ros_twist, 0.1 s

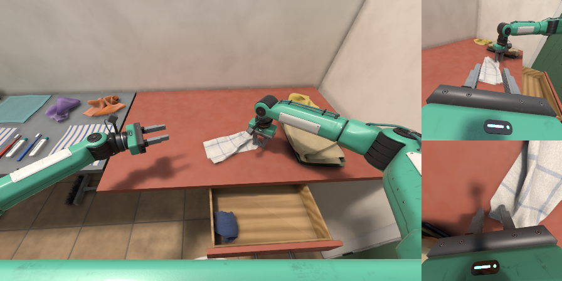R 652 -227 840, -4 -6 -100, 58 81 -8, 34. L 568 172 1002, 38 -92 -8, -92 -39 0, 46. Base. Head 0 48. Camera 134 1 1444, 67 0 -75, 0 -100 0

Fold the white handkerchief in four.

right_twist: {linear: {x: 0.000, y: 0.001, z: -0.010}, angular: {x: 0.00, y: 0.00, z: 0.00}}
right_gripper: {position: 0.034}
left_twist: {linear: {x: 0.000, y: 0.000, z: 0.000}, angular: {x: 0.00, y: 0.00, z: 0.00}}
left_gripper: {position: 0.046}
cmd_vel: {linear: {x: 0.000, y: 0.000}, angular: {z: 0.00}}
head: {pan: 0.00, tilt: 0.00}
